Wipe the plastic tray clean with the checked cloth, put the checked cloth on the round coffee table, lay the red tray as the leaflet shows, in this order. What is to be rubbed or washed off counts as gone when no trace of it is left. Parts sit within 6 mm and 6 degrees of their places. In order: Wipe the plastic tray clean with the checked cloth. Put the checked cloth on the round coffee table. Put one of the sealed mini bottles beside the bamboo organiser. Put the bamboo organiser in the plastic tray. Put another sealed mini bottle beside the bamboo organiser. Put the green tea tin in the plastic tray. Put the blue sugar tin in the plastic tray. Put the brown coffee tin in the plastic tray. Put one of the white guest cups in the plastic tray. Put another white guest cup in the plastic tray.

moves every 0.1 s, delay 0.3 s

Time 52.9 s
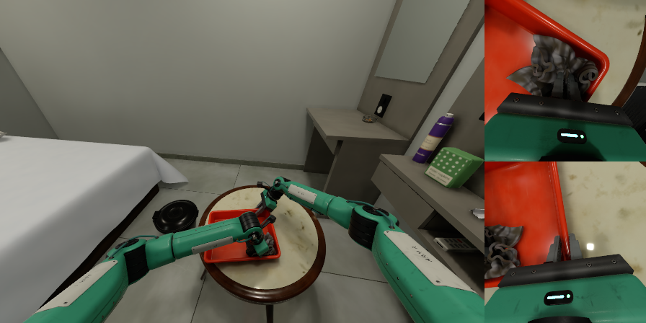C532 R516670397443582494495503600017e590598322 L521676348527596512539500408009e419622311 E500532

L497506544505500489500
L496506546505499489500
L496505541504499492500
L497505521
L499506492500500502500
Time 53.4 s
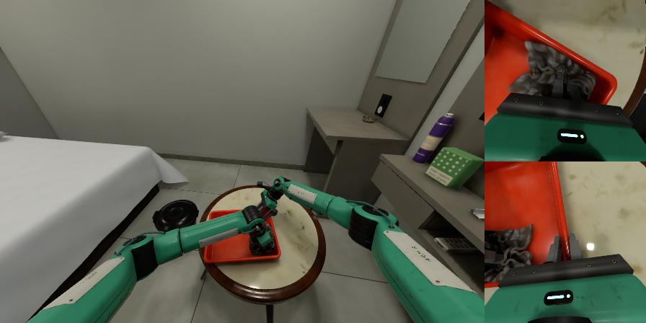C532 R516670398443582494495503600017e589598322 L525676360534593514539499408009e423620312 E500532

L500507468498500506500
L501508454495500511500
L502509452494500512500
L502509457494500511500
L494509468
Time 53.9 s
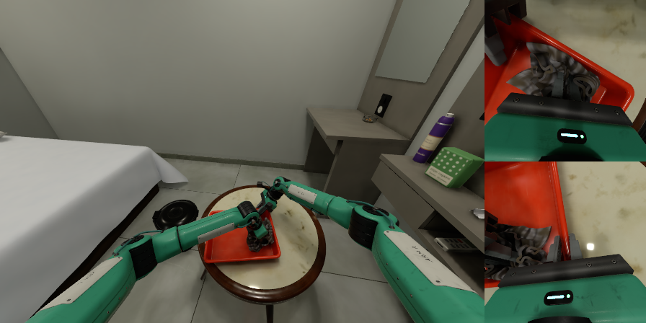C532 R516670397443582494495503600017e589598321 L524676364537591516539500408009e422620312 E500532

L483508482499500501500
L480509498500500498500
L488509511500500498500
L501509516
L513509512499500502500
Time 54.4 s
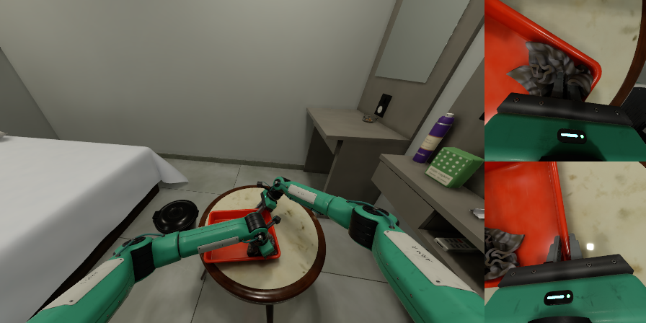C532 R516670397443582495495503600017e589598322 L522676347526596512540501408009e420621311 E500532

L515508499499500503500
L509508484499500504500
L496507479
L480507486500500498500
L465508494501500494500
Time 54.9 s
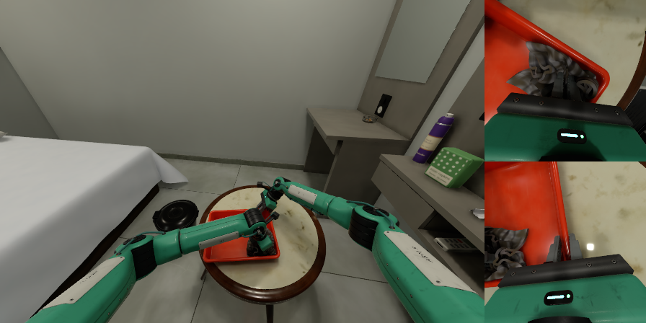C532 R516670397442582495496503600017e590598322 L524676352526596511540500408009e424620313 E500532

L456509496502500491500
L452511496503500491500
L450513496503500493500
L449515496501500497500
L449517496499500502500
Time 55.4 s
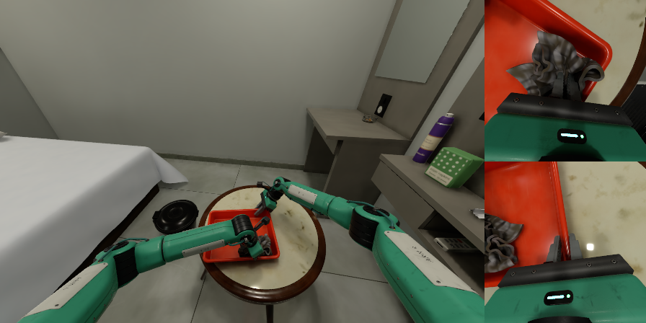C532 R516670397442582495495503600017e590598321 L513676347534593514540500408009e408622307 E500532

L448518496496500508500
L447518496493500515500
L450516496492500517500
L456514496493500516500
L468512496495500512500
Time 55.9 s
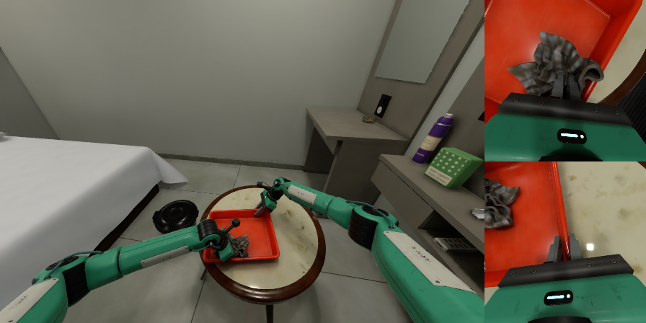C532 R516670398442582495495503600017e589598322 L489676346539590517539500408009e384619297 E500532

L483512496
hold
hold
hold
hold
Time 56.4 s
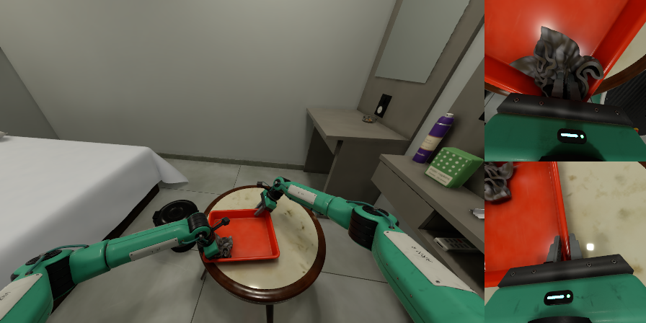C532 R516670398442582495495503600017e589598322 L472676345521597509539500408009e379613297 E500532

hold
hold
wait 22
R500500502503501500533
hold
R500500500
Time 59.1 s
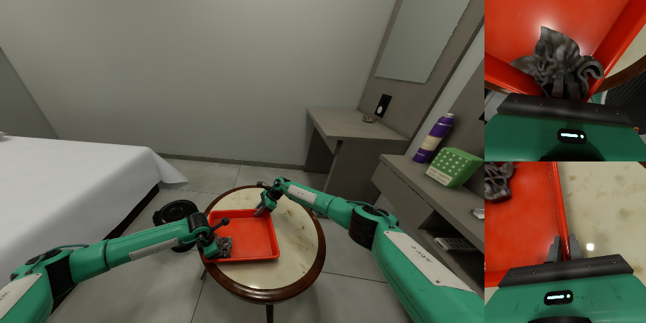C532 R516670398442582495495503600017e589598322 L471676345520597509539500408009e379612297 E500532

hold
R500498500
R499492500
R499483499
R500471498e510482504
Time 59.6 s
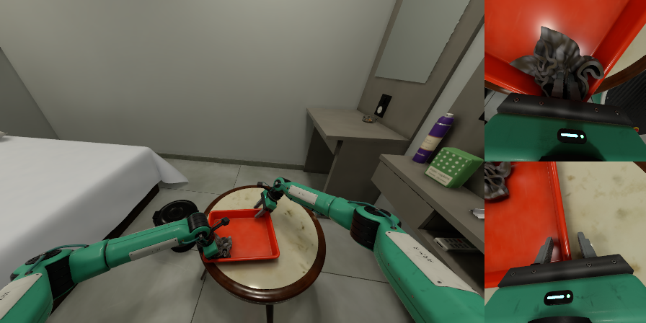C532 R516670398442582497496501600050e590598321 L471676345520598509539500408009e379612297 E500532

R502462498e514477503 L499510498499499501500
R505456496 L501504499499498500500
R509454494 L505494501501497498500
R514452491 L510478504503494495500
R518451488 L514462507505492493500
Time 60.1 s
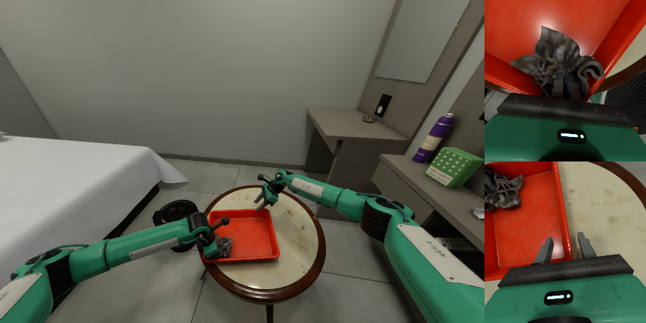C532 R517656397443582498496500600050e596591322 L471676345520598509540500408009e379612297 E500532

R520451487 L517454508505491492500
R520452487500500500500 L519453509505491491500
R519453485500502500500 L521454511505491491500
R519453482500506500503 L525458513505490492500
R518455479500509500500 L533466516505491493500
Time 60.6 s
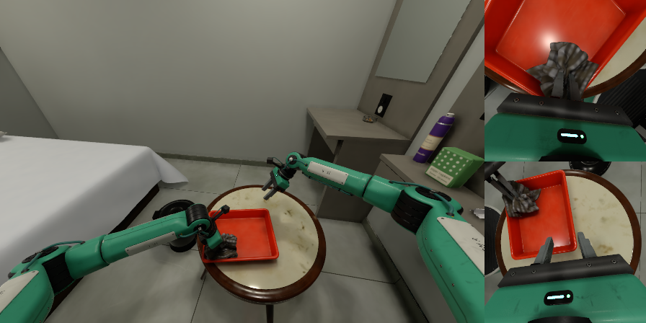C532 R525630392443582498497500600050e610578318 L478659348529594518551501414009e379611298 E500532

R517458476500512500503e530476478 L541474519505493494500
R516462474500516500500 L546486521504494496500e540502524
R514465473500518501503 L548495521503495497500
R511470473500518501500 L549499522502496497500
R510474474500518500503 L549501522502496498500
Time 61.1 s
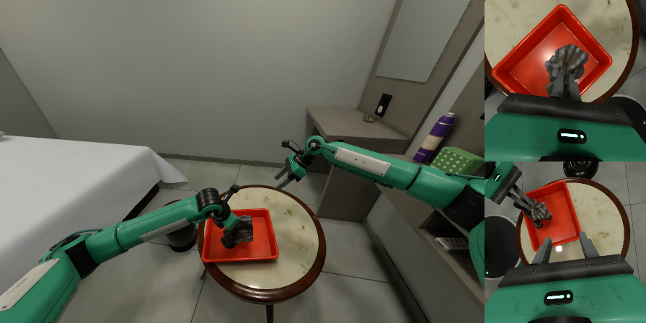C532 R535605381443582508513499599056e626564308 L496641357537587531564500423008e389609306 E500532

R509475474500518500500 L549500522503496498500
R509475474500518500503 L549500522503496498500
R510475474500518500500 L549501522502497498500
R510475474500518500503 L549501522502497498500
R510475474500518500500 L549501522503496498500
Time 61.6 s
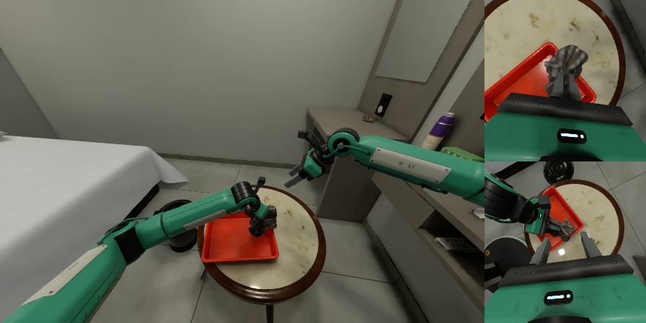C532 R542590367449581528546499589065e640555293 L523641370538585537569501428008e414610317 E500532

R510475474500518500503 L547503521503496497500
R510474474500518500500 L543509519502497497500
R510474474501518500503 L536516517502497498500
R510475474501518500500 L523523512
R509478475500517500500 L511529506501498499500
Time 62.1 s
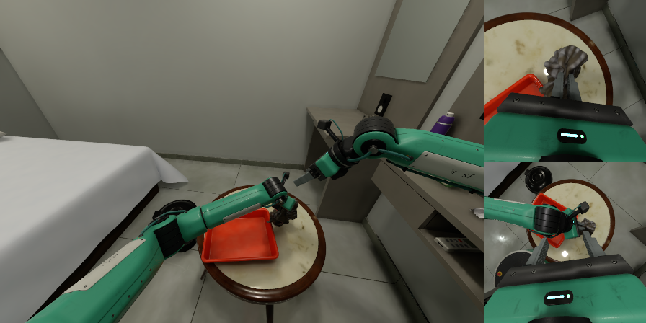C532 R548577353461581544574499567071e647549282 L549643382539582542573501432008e442608321 E500532

R506483481500512500500e500489493 L502533503
R504489488500508500500 L497534500
L495533499501500500500
R499498498 L495533499
L495533499
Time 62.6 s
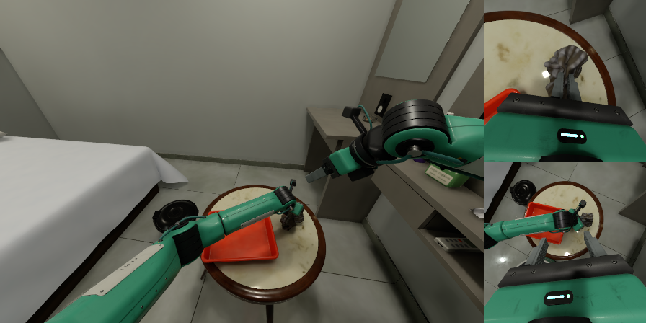C532 R553566341475580555590498544074e649543275 L558657387539581545575500434008e456610318 E500532

L496531498
L496523499
L496518499499499500540
L495518499498499501540
L495515500498499502540
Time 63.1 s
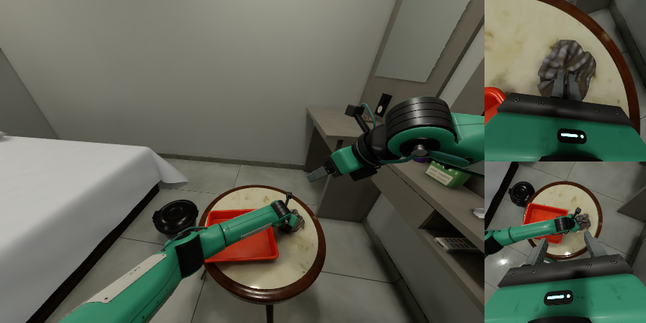C532 R553565340476580555591499542074e649542275 L557673387540580546575501434008e457617314 E500532

L492515502498499502523
hold
L493514502
L493512501
L491506500
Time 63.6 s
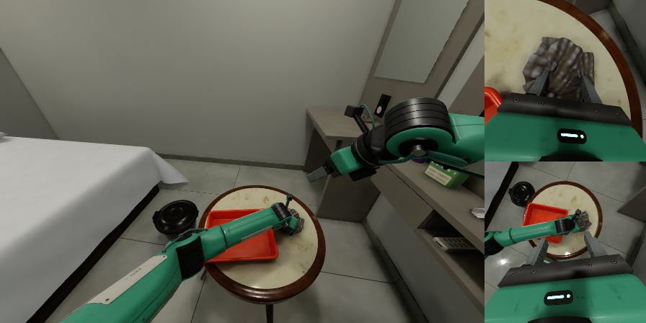C532 R553565341476580555591499542074e649542276 L557674387540579547574502433064e458618314 E500532

L490496498
L489480494
L490465490
L487457488
L482457487
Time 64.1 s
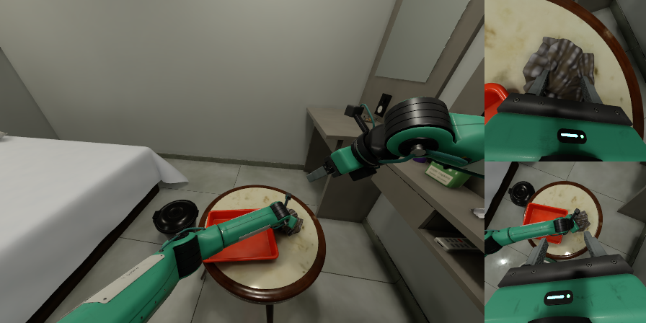C532 R553565340476580555591499542074e649542275 L555673386538580546575502434065e455617313 E500532

L473460487500500500500
L464464485
L457468484
L455470483
L455471483
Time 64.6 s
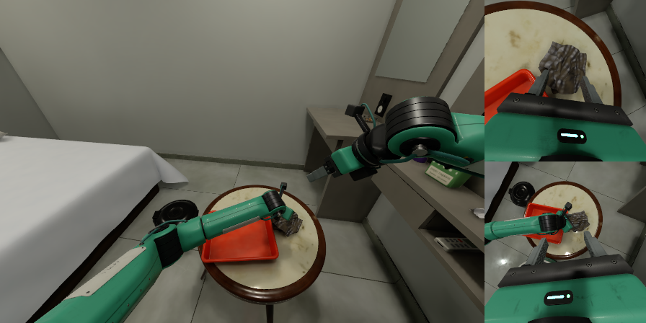C532 R553565340476580555591499542074e649542275 L545652379539580545575501434065e441614317 E500532

L455471483
L454471483500500500500
L454471483
L454471483
L454471483
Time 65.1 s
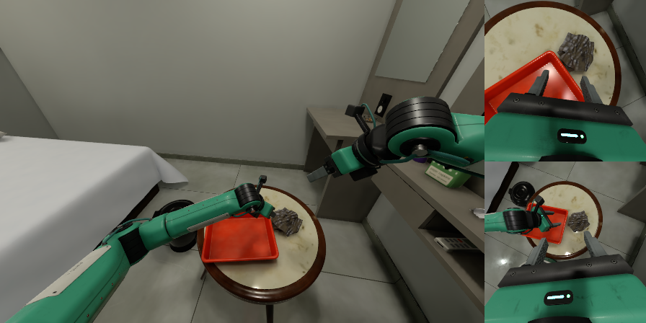C532 R553565340476580555591499542074e649542275 L521636370539580545575501434065e416611317 E500532

L454471483
L455470483500500501500
L456468483500499501500
L457467484500497501500
L459465485499496501500
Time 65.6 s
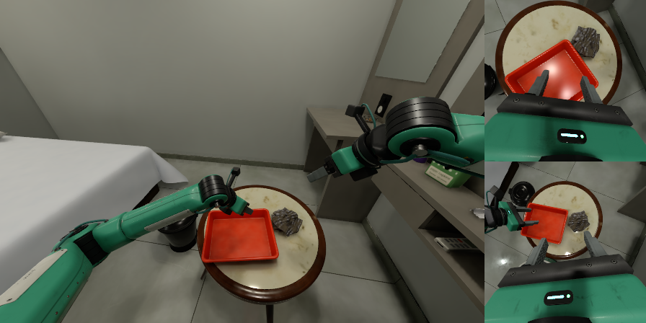C532 R553565340476580555591499542074e650542275 L497621361539580545575501434065e394606311 E500532

L460463485499496501503
R500499499 L461461486499495501500
L462460487499494501500
L464458488499493501500
L465457488499492501505
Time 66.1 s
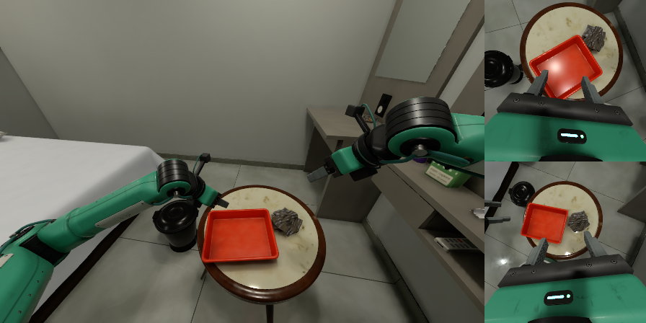C532 R553565340476580555591499542074e650542275 L475603353535581547579501439068e376596304 E500532

L465456488499492502500
L466457488499492502500
L468460489499493501500
L473465490499494501500
L480475493499495501500
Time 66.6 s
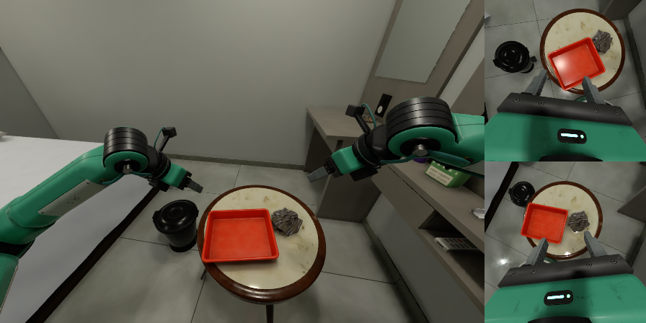C532 R553565340476580555591499542074e650542275 L457580347527582550587501451073e365582299 E500532

L488485496499497501503
L495493498
hold
hold
hold
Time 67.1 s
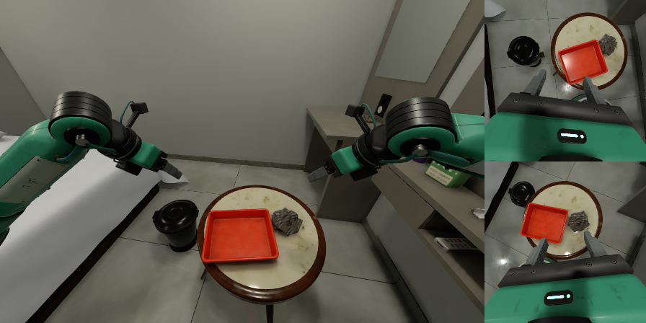C532 R553565340476580555591499542074e650542275 L446566344522583551591502458076e360573296 E500532

hold
B499501499
B497504493
B492510483
L499499498 B486517472
B481523462
B478528452
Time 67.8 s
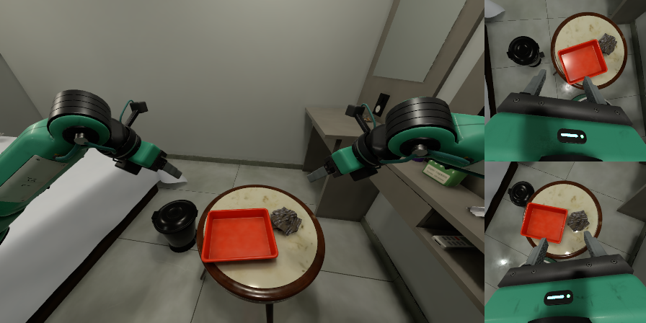C532 R553565340476580555591499542074e650542276 L446566344522583551591502458076e360573295 E500532

B474534444
B471539437
B468542431
B466545426
B465547422
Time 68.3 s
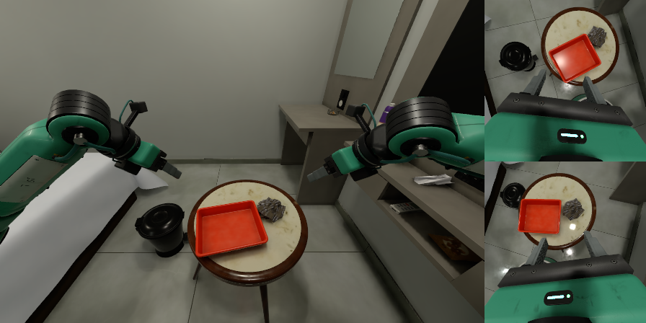C532 R553565340476580555591499542074e650542280 L446566343522583551591502458076e360573294 E500532

B465549421
B465548422
B465547423
B466545426
B468542431
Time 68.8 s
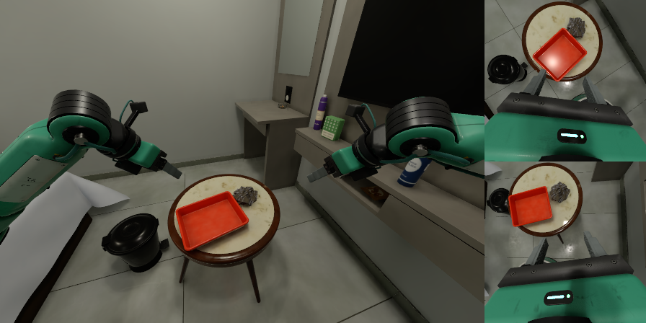C532 R553565340476580555591499542074e650542282 L446566344522583551591502458076e360573294 E500532

B471538437
B474534444
B478529453
B483523462
B487516472
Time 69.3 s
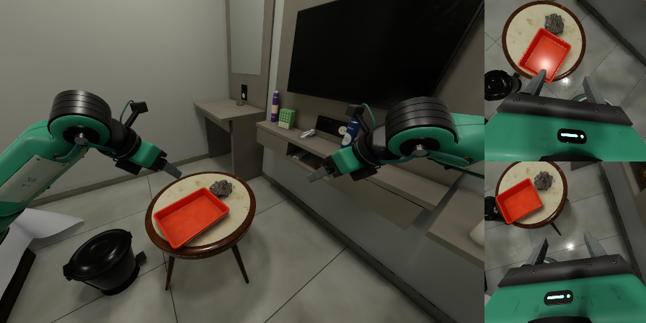C532 R553565341476580555591499542074e650542280 L446566344522583551591502458076e361573295 E500532

B492509483
B497503493
B503495492
B508485482
B512475469
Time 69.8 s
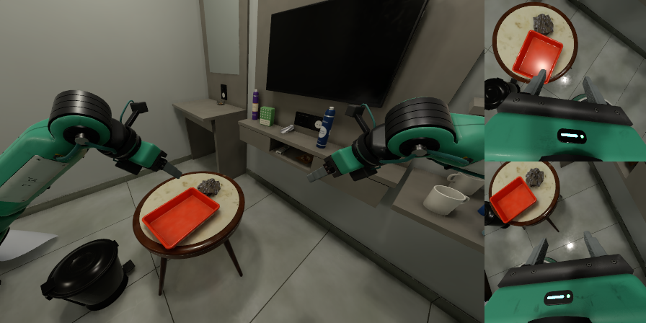C532 R553565341476580555591499542074e650542276 L446566344522583551591502458076e361573296 E500532

B516466458
R502500499500500500500 B520458448
R501499499 B522451439
B524446432
R502499498 B526442427
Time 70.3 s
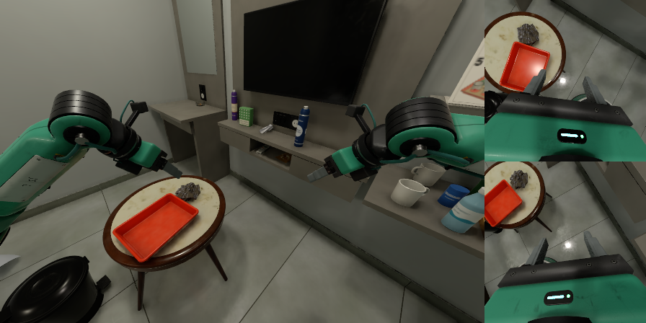C532 R554565340476580555591498542074e647542277 L446566344522583551591501458076e357573292 E500532

B527440424
B526440424
B526441426
B525444430
B523449436
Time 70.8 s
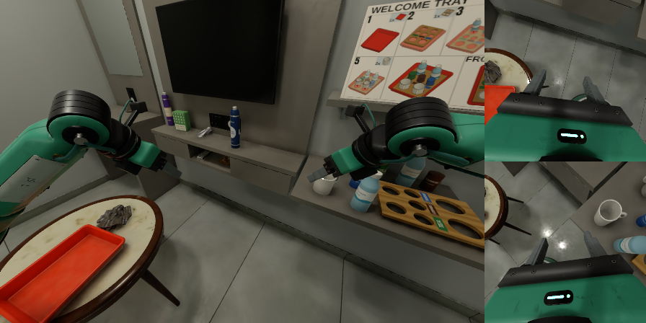C532 R553565340476580555591498542074e645542277 L446566343522583551591502458076e355573289 E500532

B520456444
B517463453
B513472464
B509482477
B504492489
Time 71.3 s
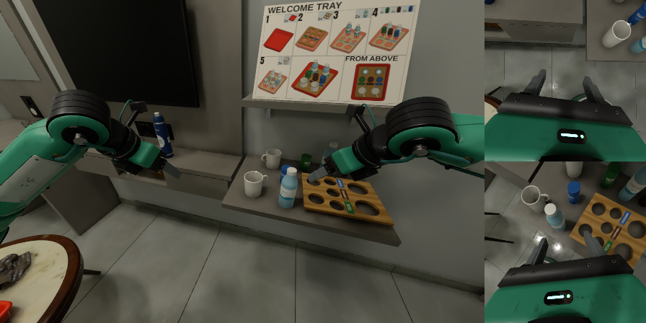C532 R553565340476580555591499542074e646542276 L446566343521584551591502458076e356573292 E500532

hold
hold
hold
hold
R502503501499504500500 L506500500e502498503
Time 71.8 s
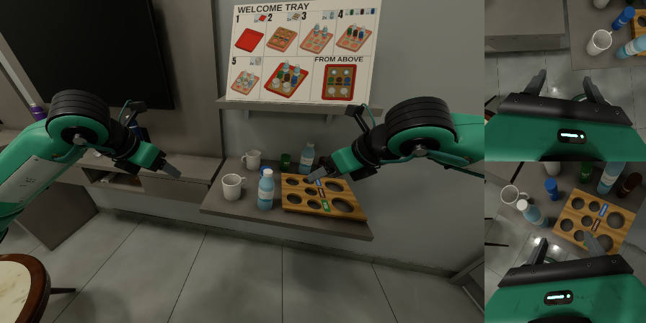C532 R553565340476580555591498542074e650542275 L446566343522583551591502459076e360573296 E500532

R503506502498508500500 L513502500500501500500e505496507
R505510505497512501500 L524504500500503500500e513497515
R508514506496516501503 L535506501500504499500
R509516507495518501500 L544507502501505499500
R508515507495518500500 L548508502501505499500
